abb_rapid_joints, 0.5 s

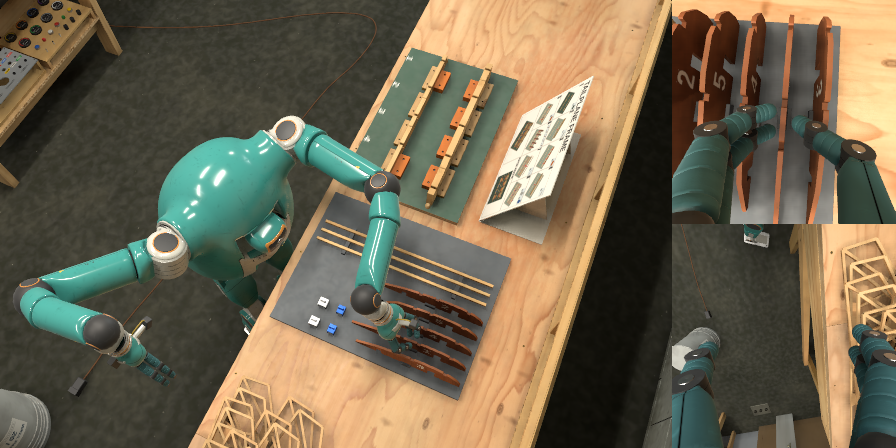R joints 101 131 -57 118 125 -111 10, 225 -455 236, 4 3 -100, 98 18 5, 126, tips 0 -75 146, 12 74 147, -12 74 147. L joints 111 31 -82 71 -107 86 -7, 634 46 84, 46 21 -86, 34 -94 -5, 15, tips 0 16 145, 12 -15 147, -12 -15 147. Torso joints 466. Base. Camera 880 -369 1681, -35 30 -89, 73 68 -6
T_ROB_R: MoveAbsJ [101.3,131.1,-57.1,117.9,125.3,-110.6,9.7], vmax, fine, tool0;
T_ROB_R: g_MoveTo 126.1;
T_ROB_R: Set_thumb [0.0,-74.9,145.6];
T_ROB_R: Set_index [11.5,73.6,146.7];
T_ROB_R: Set_middle [-11.5,73.7,146.7];
T_ROB_L: MoveAbsJ [111.0,31.2,-82.4,70.8,-107.2,85.9,-7.0], vmax, fine, tool0;
T_ROB_L: g_MoveTo 14.8;
T_ROB_L: Set_thumb [0.0,16.5,145.4];
T_ROB_L: Set_index [11.5,-15.3,146.6];
T_ROB_L: Set_middle [-11.5,-15.5,146.8];
Set_torso [466.1];
Set_base [0.0,0.0,0.0];

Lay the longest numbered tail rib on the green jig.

T_ROB_L: MoveAbsJ [109.4,31.0,-83.3,71.9,-108.4,84.7,-5.5], vmax, fine, tool0;
T_ROB_L: g_MoveTo 14.9;
T_ROB_L: Set_thumb [0.0,17.0,145.4];
T_ROB_L: Set_index [11.5,-15.2,146.9];
T_ROB_L: Set_middle [-11.5,-15.1,146.9];
Set_base [-0.1,0.2,0.0];
